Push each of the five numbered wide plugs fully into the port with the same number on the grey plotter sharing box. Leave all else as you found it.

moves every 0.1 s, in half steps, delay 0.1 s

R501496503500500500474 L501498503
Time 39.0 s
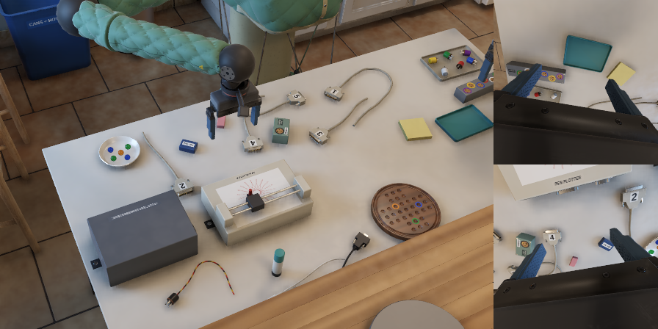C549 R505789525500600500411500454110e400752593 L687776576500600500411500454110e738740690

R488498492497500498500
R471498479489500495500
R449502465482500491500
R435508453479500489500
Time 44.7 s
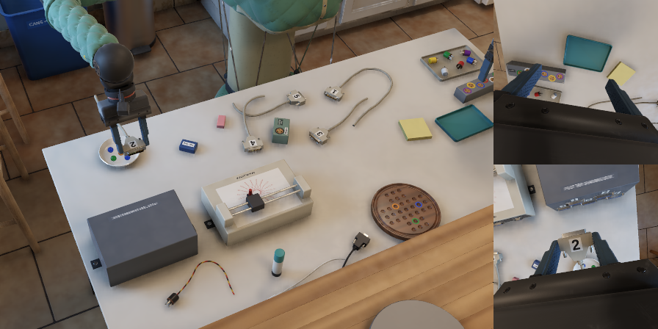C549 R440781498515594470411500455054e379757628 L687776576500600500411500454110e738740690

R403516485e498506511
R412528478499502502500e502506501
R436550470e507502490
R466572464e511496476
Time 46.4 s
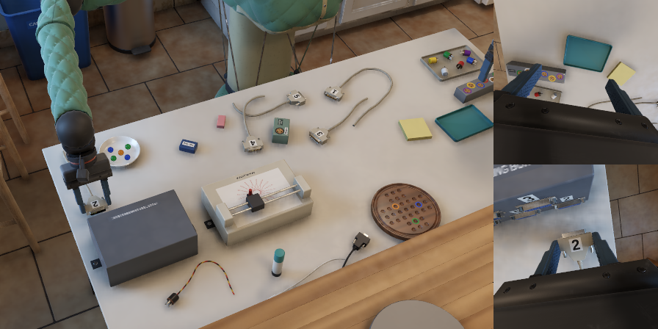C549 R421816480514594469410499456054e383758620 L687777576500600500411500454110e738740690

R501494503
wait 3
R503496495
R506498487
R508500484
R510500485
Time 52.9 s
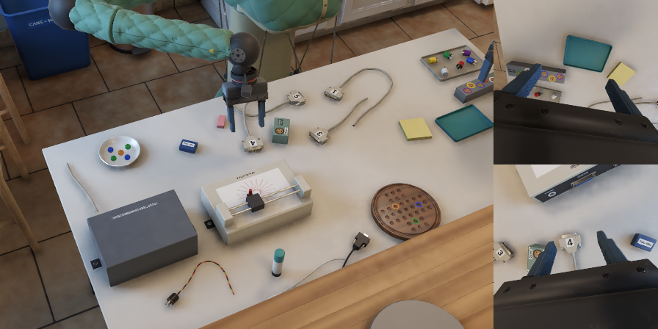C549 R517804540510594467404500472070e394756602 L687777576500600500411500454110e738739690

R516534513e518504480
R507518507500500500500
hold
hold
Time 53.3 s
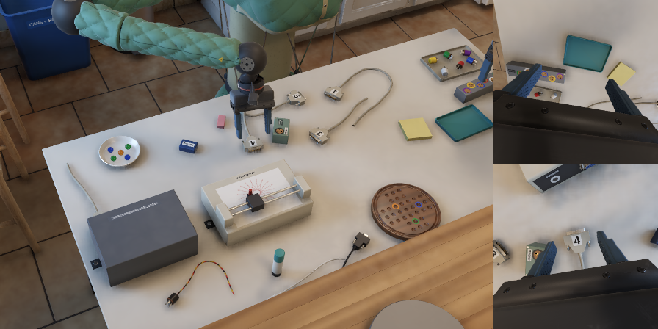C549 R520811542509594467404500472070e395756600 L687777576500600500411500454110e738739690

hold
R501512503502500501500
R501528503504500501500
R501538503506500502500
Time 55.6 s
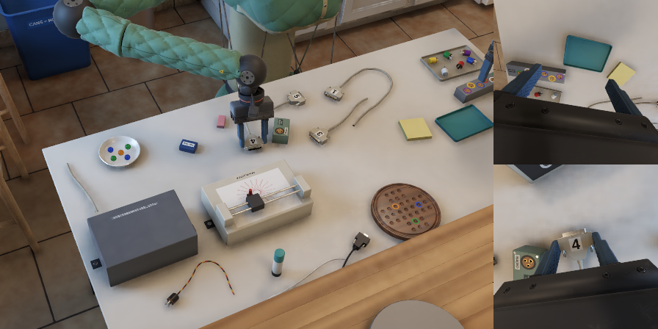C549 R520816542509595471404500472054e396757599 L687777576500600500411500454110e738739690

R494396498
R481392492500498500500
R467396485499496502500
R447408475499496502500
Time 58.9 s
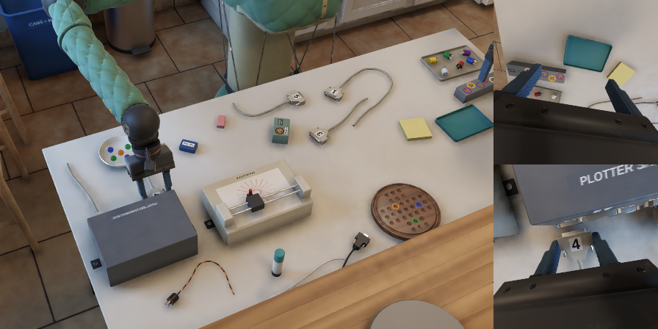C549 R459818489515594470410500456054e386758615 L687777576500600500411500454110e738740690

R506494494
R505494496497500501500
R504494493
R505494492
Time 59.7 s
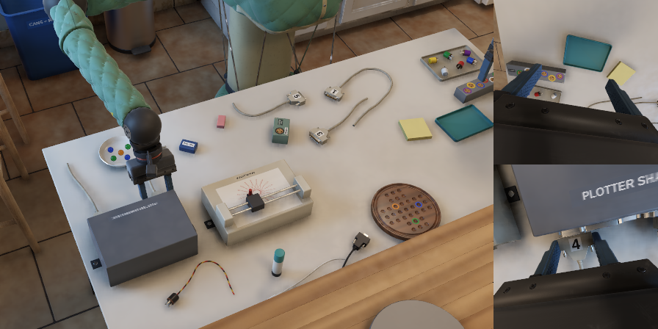C549 R460818487515594471410500456054e387758612 L687776576500600500411500454110e737740690

R511496479
R507494485
R504494493496500499500
R499494502
R498494506497500501500
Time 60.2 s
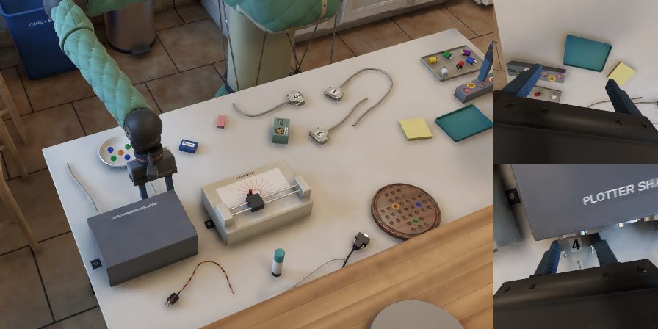C549 R460819486515594470410500456054e387758612 L687777576500600500411500454110e737740690

R499494509
hold
R500494507
hold
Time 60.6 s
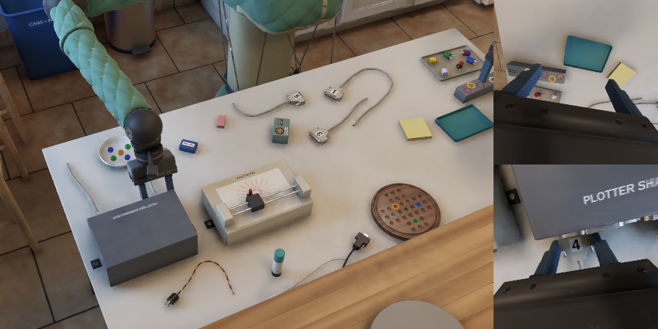C549 R460819486515594469410500456054e387758612 L687777576500600500411500454110e738740691

R500494507500500500500
R499494509500500500512
R500494507
R501494506
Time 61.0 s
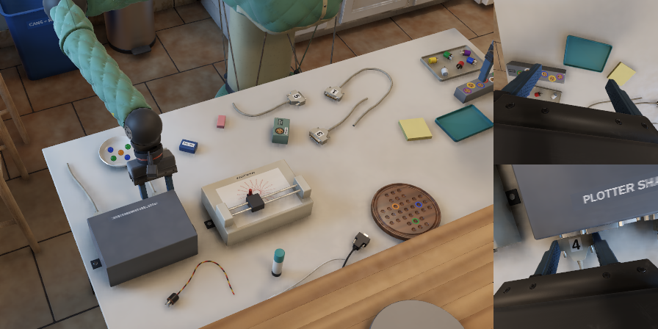C549 R460818487515594469410500456066e387758613 L687777576500600500411500454110e738740691

R502494501
R501498498
hold
R501494503
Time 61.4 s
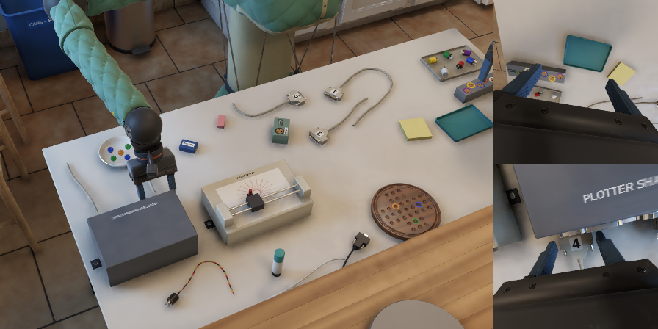C549 R460818486515594469410500456066e387758612 L687777576500600500411500454110e738740690

R497470512
R495442523500498500518
R498418539500496500500
R507406552500492500500
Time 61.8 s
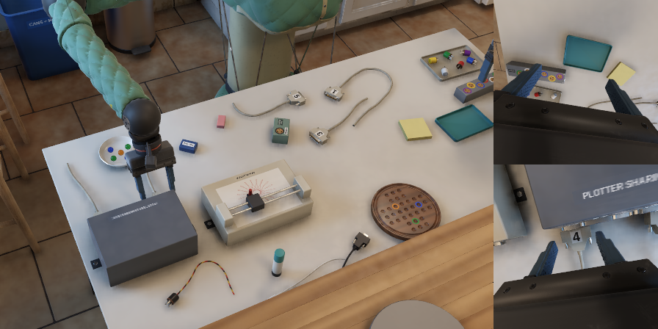C549 R459808491515594469411500455080e385757616 L687776576500600500411500454110e738740691

R521412564500484500500
R537424572502478501500e493506515 Le498504489
R553440577502472501500
R571450589500464500500
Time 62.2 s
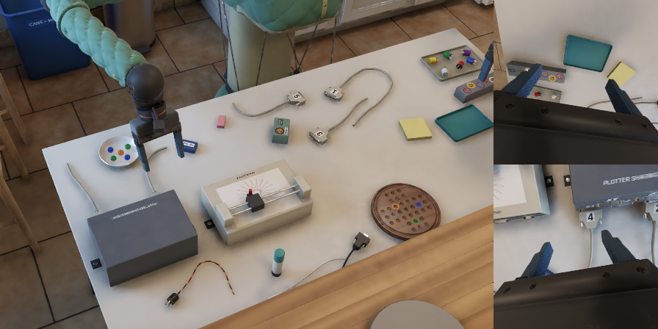C549 R466793505519594472418500443084e382757622 L687776576500600500411500454110e738740690

R578470589500462500500
R580488583503462499500
R585494582503460499500
R584498581500462500500
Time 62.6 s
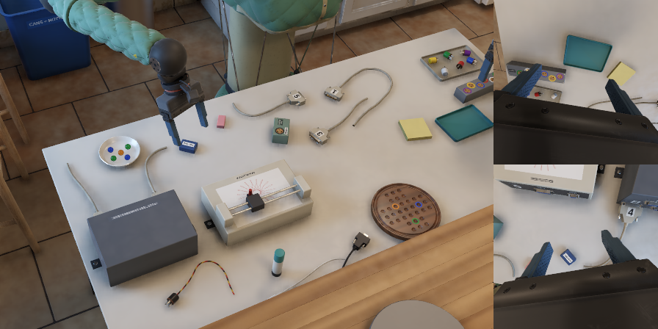C549 R483789523526594479438499422084e381757623 L687777576500600500411500454110e738740690

R584498581500462500500
R585496582501460498500
R585498582501460498500
R585498582501460498500
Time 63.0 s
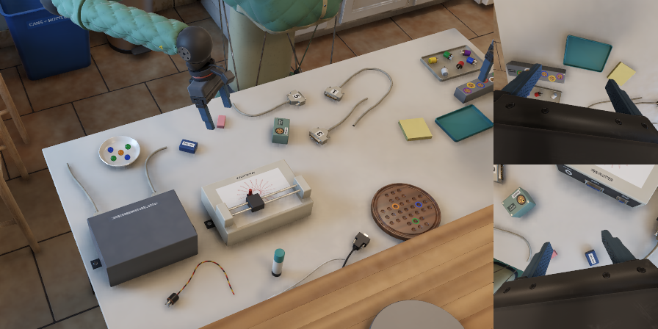C549 R501789540531594487462499407084e382756620 L687777576500600500411500454110e738740690

R584498581501462498500
R583498582500462500500
R584498583502460501500
R581498581503462499500
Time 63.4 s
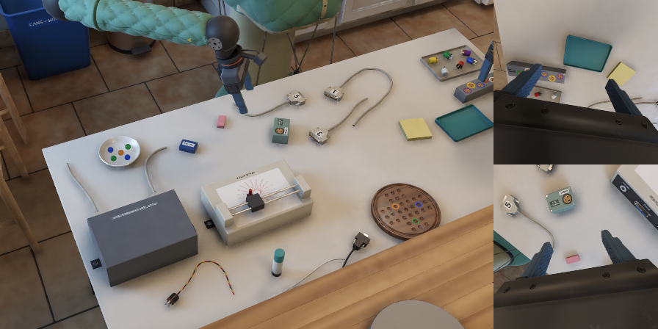C549 R519789557533594496490499400084e387755612 L687777576500600500411500454110e738740690

R582500579501462498500e540488438 Le495504490
R583504582500460500500e547484431
R585512586500458500500e553482425
R581526581500460500500
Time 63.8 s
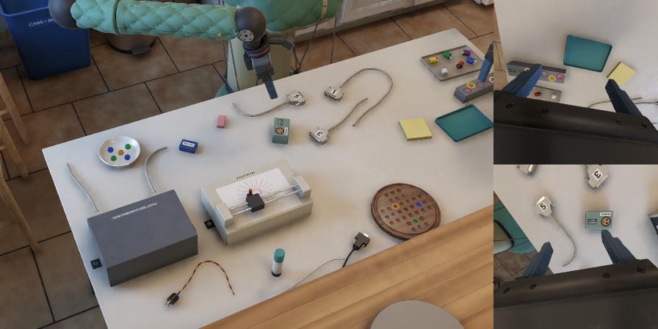C549 R536791574533594506519500402084e396752599 L687776576500600500411500454110e738740690

R570542572501462498500
R565554566501464498500
R552560553501470498500
R538558541500478500500
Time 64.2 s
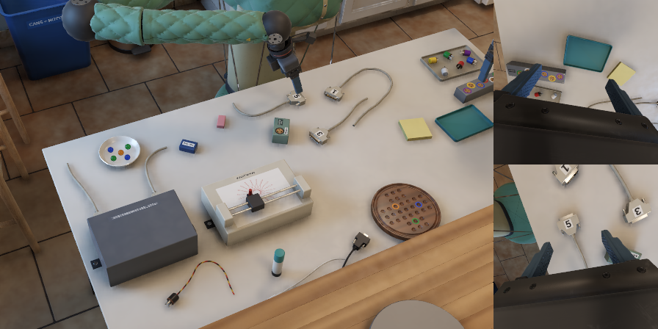C549 R550802588531594515544500410084e407753586 L687777576500600500411500454110e738740690

R521548526500486500500e534506470
R515536517500490500500
R507516507
R502504504500498500500
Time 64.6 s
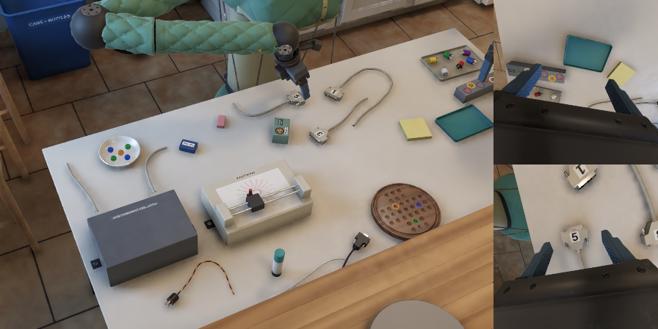C549 R553811591529594517551500414084e411754582 L687776576500600500411500454110e737740690

R501498503
hold
R501498503
R503512507
R503526509
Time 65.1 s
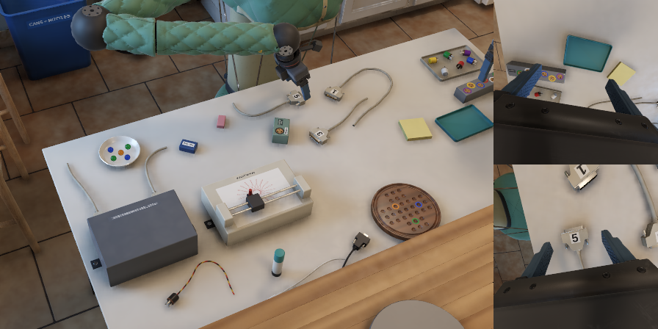C549 R553811592529594517551500414084e412754581 L687777576500600500411500454110e737740690

R503538509
R505542508
R504532505
R501520503
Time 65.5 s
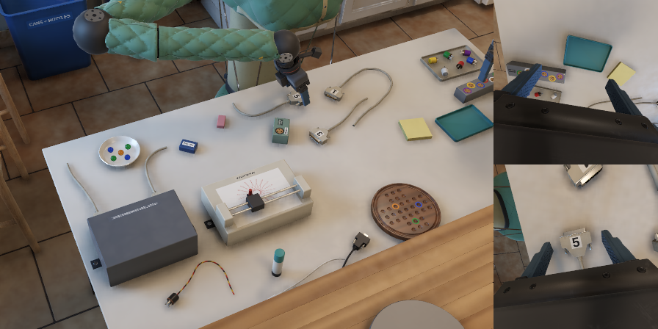C549 R554820593529594518551500414084e413757580 L687777576500600500411500454110e737740690

R501508503
R501502503
hold
R499498502500500500460
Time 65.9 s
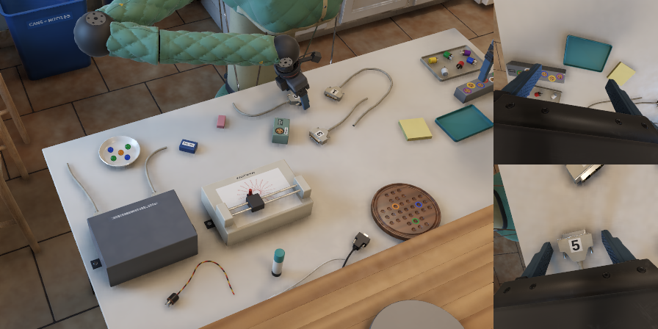C549 R554822593529594518551500414084e413758580 L687777576500600500411500454110e737740690

R501496503500500500460
R501496503498500499460
R501496503498500499460
R501498503500500500460
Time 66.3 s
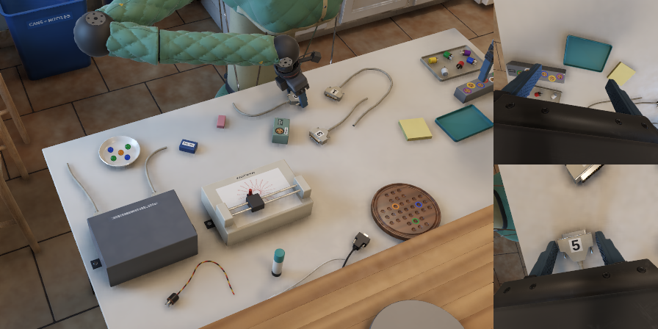C549 R554822593529594517551500414054e413758581 L687777576500600500411500454110e737740690

R502498501500500500490
R502498501500500500490
R501498503500500500490
hold
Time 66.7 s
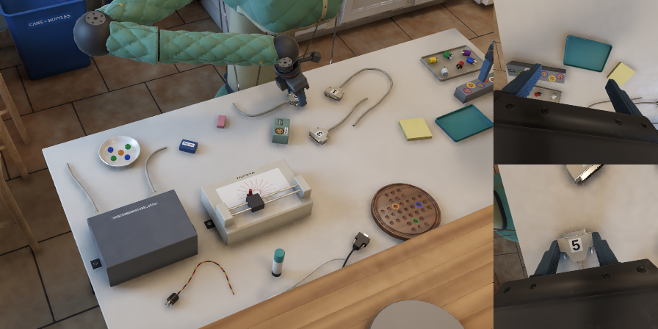C549 R554822593529594517551500414054e413758580 L687777576500600500411500454110e737740690

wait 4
R499470502500504500500
R500440500500506500500
R500414500500510500500e502468501
R500398500500512500500
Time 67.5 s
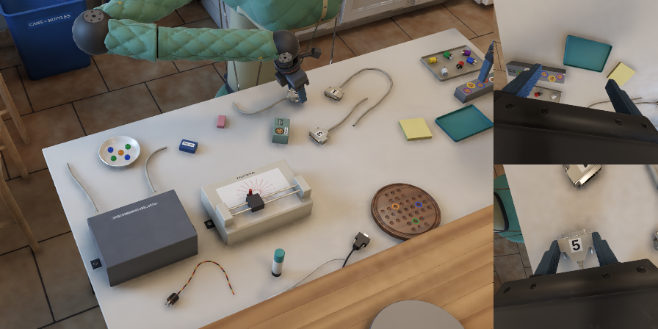C549 R554814593530594516549500413054e412754582 L687777576500600500411500454110e737740690

R496390495500514500500
R489394488500516500500
R479402474500518500500
R467412462500520500500
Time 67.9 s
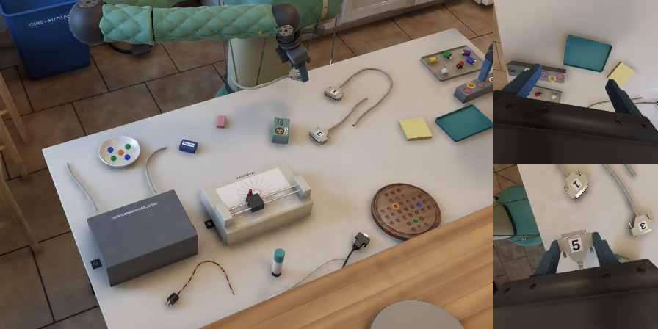C549 R552792591532594513538499408054e408749585 L687777576500600500411500454110e737740690

R449438446500522500500
R435468431500524500500
R426488426502524501500
R424494427499524502500
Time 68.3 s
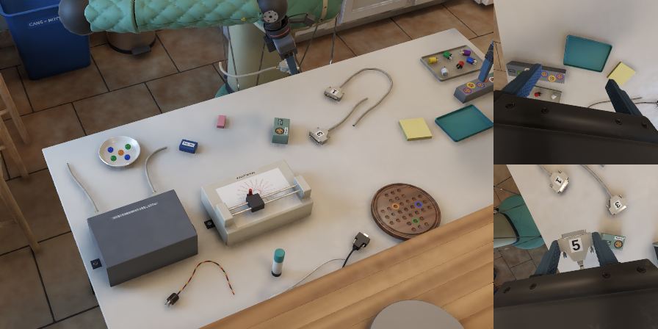C549 R540781578534594508522500402054e398751596 L687776576500600500411500454110e737740690

R421498427499526502500
R420498432499526502500
R419498433499526502500
R418498432499526502500
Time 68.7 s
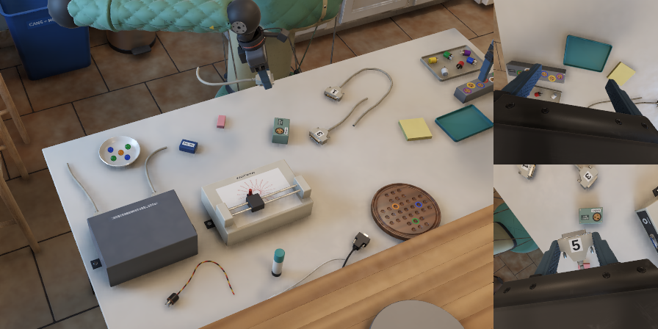C549 R523781562534594501503500400054e389755609 L687776576500600500411500454110e737740690

R419498433497526501500
R418498432498528499500
R417496434500528500500
R417496434499526502500e489512521 Le498504489
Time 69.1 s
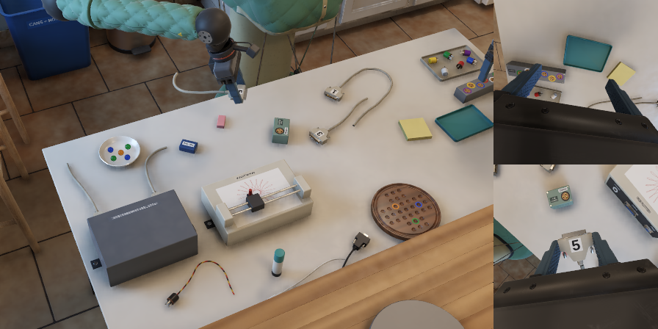C549 R505781546534594494483500401054e383757619 L687777576500600500411500454110e737740690

R418496435499526502500
R412496431499530502500
R410498430499530502500
R417496434499528502500
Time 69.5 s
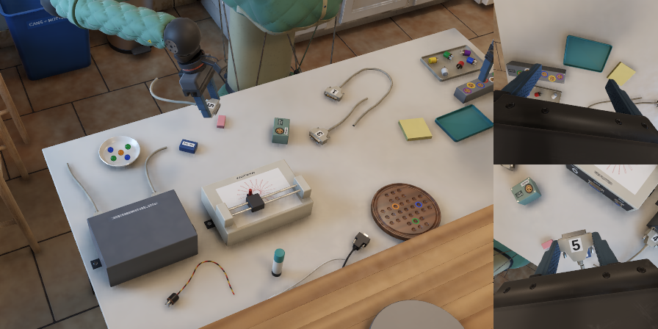C549 R486781532532594488464500407054e381759624 L687777576500600500411500454110e738741690

R417496434499526502500
R417496434499526502500
R415496433499528502500e503502495
R417498434498528499500e507502490
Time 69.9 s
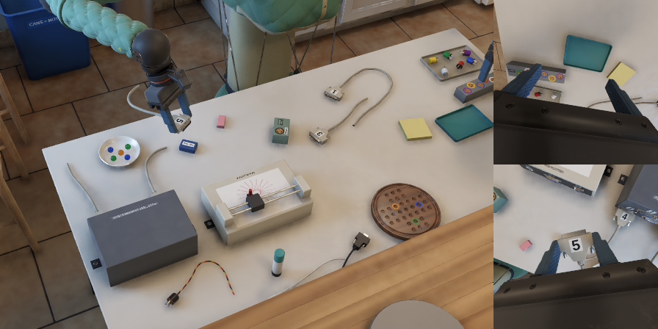C549 R468781517529594482446500416054e380760626 L687777576500600500411500454110e738741690

R418502435498528499500e506500487
R418506432499530502500e509496482
R419516433499532502500
R425526435499532502500
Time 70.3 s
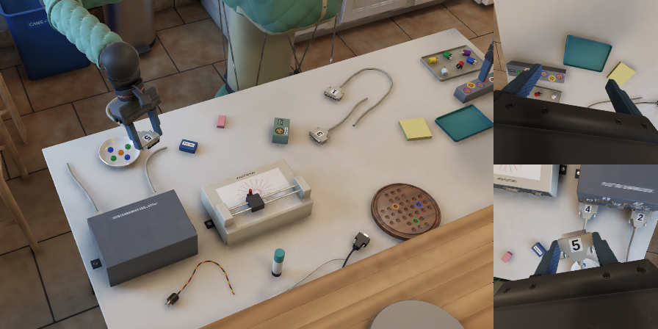C549 R450783502524594476429501429054e380760625 L687776576500600500411500454110e738741690

R440548442499532502500
R461568451499530502500
R483586463499526502500
R503594473497520501500
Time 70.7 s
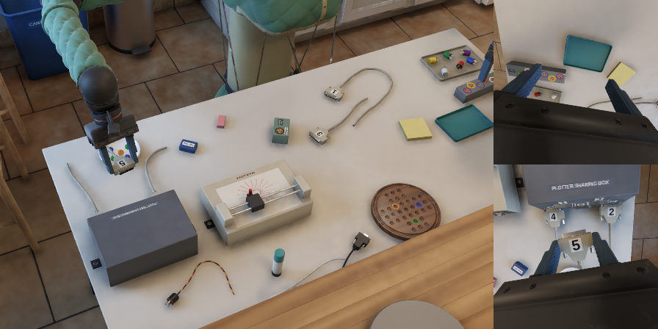C549 R438796489518594472415500448054e382759622 L687777576500600500411500454110e738741690

R513586480497514501500
R515570481500508500500
R513552484500504500500
R509534489
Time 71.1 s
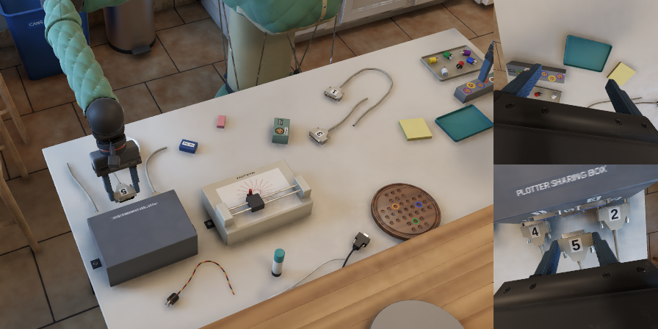C549 R440814484515594470410500456054e384759618 L687777576500600500411500454110e738741690

R506520494
R504510498
R503502499
hold
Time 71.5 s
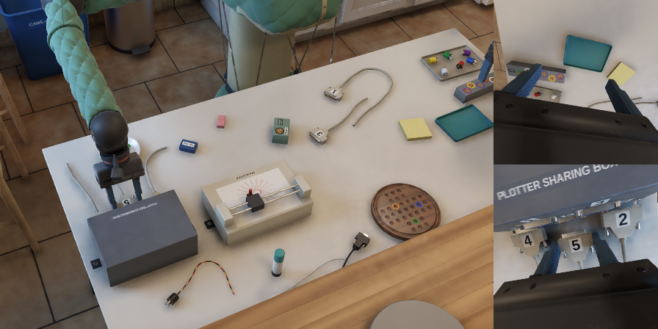C549 R440818483515594469410500456054e384759617 L687777576500600500411500454110e738741690

hold
hold
R503494495
R508496488500502500500
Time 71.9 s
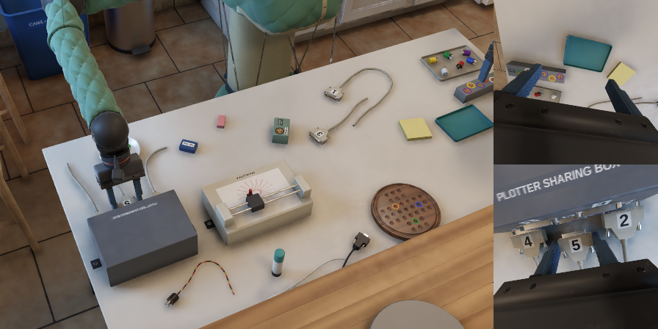C549 R441819482515594469410500456054e385759616 L687777576500600500411500454110e738741690

R509496487
R505496492
R504494493
R505494496
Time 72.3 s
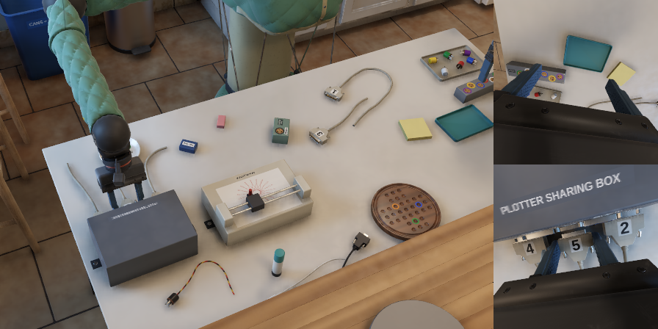C549 R442819480514594470410500457054e386759614 L687777576500600500411500454110e738741690

R506496494
R505496492
R508496488496500499500
R508496484
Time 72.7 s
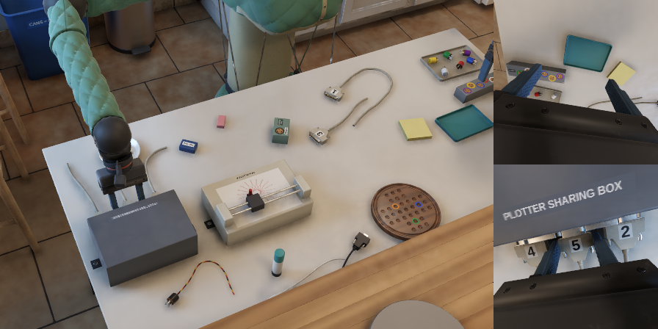C549 R443819479514594470410500457054e387759612 L687776576500600500411500454110e738741690

R509496482
R510496478494502498500
R510496478
R507496485
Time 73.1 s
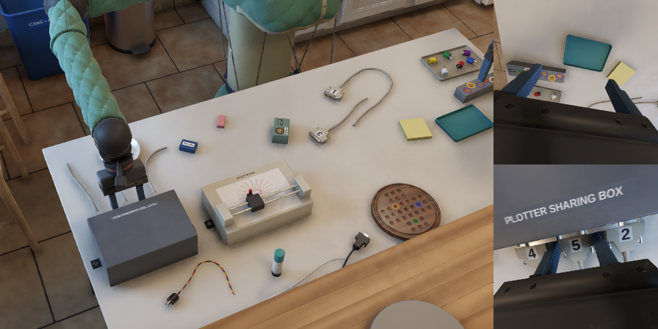C549 R443819477514594470410500457054e388758611 L687776576500600500411500454110e737741690

R502496494496500499500
R498494503
R497494508497500501500
R497494508
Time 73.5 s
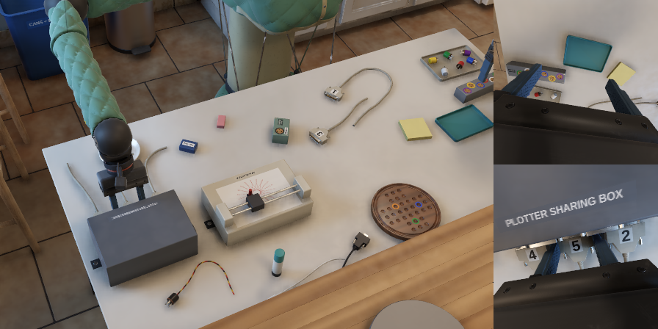C549 R443819477515594470410500457054e387758612 L687777575500600500411500454110e738741690

R499494509
hold
hold
R500494507502500501512
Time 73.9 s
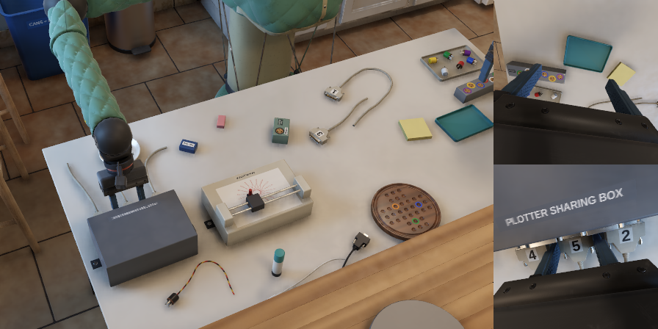C549 R443819477515594469410500457054e387759612 L687777576500600500411500454110e738741691

R499494504
R501494503
hold
hold
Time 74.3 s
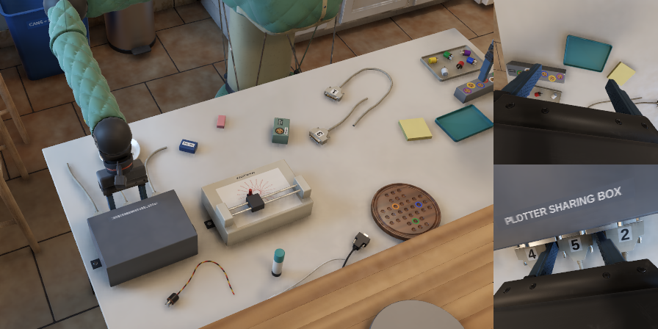C549 R443818478514594469410500457066e387758612 L687776576500600500411500454110e738741690

R502494501
R498472511
R495444523500502500518
R500418536500504500500
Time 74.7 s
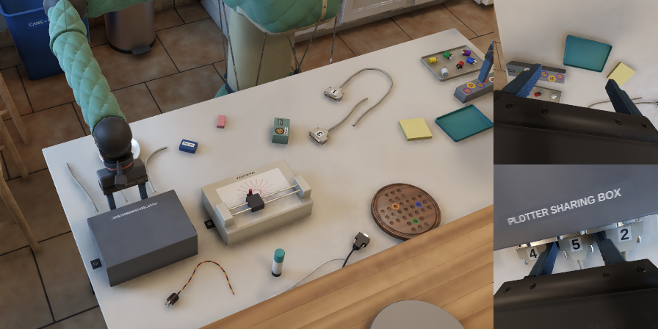C549 R442815479514594470410500457066e386758614 L687777575500600500411500454110e738741690

R511406545500506500500
R529406555500512500500
R547420559500518500500e496504507
R569440559500522500500e503506495 Le497508486
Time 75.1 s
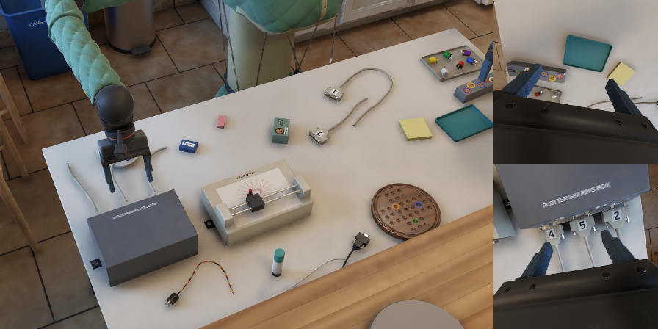C549 R447796489512594468407499464084e383758619 L687776576500600500411500454110e738741690

R583460556501524498500
R596472558501528498500
R597488556500528500500
R599494553500526500500
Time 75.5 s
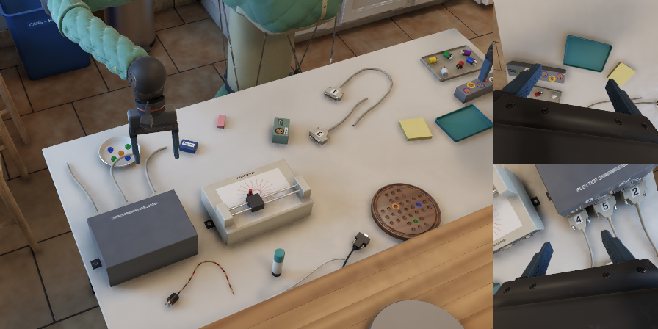C549 R464789501506594467402500482084e384758617 L687777576500600500411500454110e738741690

R600496551500526500500
R599498553501528498500
R599498553501528498500
R596496550500528500500
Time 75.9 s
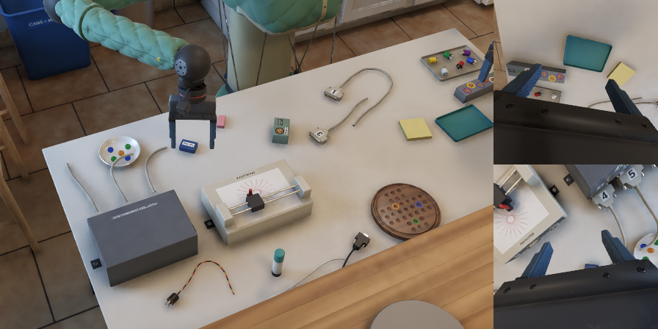C549 R485789511499594466400500502084e390756608 L687777576500600500411500454110e738741690

R598496552500528500500e548480433
R598498552500526500500e552476431
R596496550500526500500
R598496552501528498500
